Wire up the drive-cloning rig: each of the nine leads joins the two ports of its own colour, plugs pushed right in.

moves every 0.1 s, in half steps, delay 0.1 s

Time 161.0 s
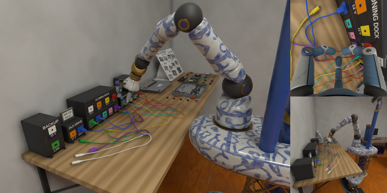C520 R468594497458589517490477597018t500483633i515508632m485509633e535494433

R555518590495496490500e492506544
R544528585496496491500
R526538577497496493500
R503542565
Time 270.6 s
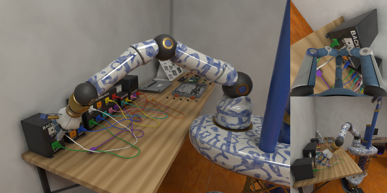C520 R410596419440573531502462593005t500491633i510505632m489507632e514519438

R487502506
R493506507m502498498
R495506509500500500500
R496506510m502499499
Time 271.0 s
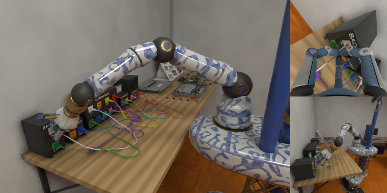C520 R408596419440573532501461592005t500491633i509505632m489507632e513521437

R496508510
R496508510m501499499
R496504507
R496498507i501500501
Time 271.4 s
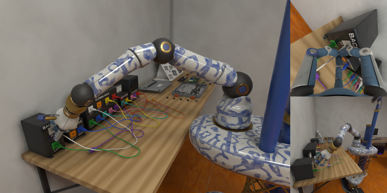C520 R407597421440573532501461592005t500491633i509505632m489507633e513522438

R497496505i500499500
R497496505m502498498
Ri499500499m503498498
Rt500502499i499500499
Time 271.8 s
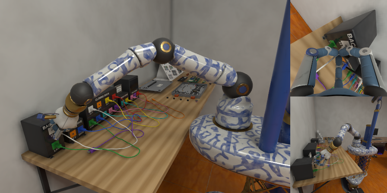C520 R407596421440573532501461592006t500491633i509505632m488507632e513522438

Ri498500499m504498498
Rt500503498i498499499
Rm504497497
hold
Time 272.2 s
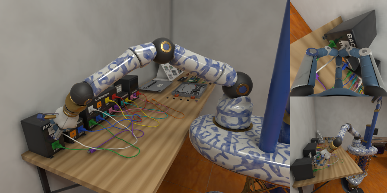C520 R407596421440573532501461592005t500491633i507504631m488507632e513522438

hold
Rm503498498
Rt500502499i501500500
Rt500503498i499499499m504497497
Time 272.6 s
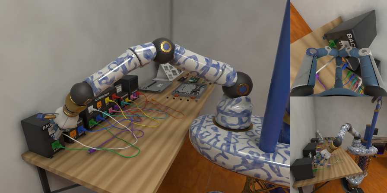C520 R407596421440573532501461592004t500491633i507504631m489507632e513522438

R494502506500502504500t500506496i495497496m508495494
R490502508498504511500t500510494i491495493m513492491
R489500510499504513500t500511493i491495493m513492490
R488502512499504513500m513492490
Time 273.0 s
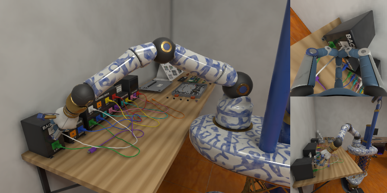C520 R406596421437571532505462592002t500491633i504503629m490507631e513522437

R487502513500504512500m512492491
R485504517500504507500t500511493
R481506519500502504500
R480506521
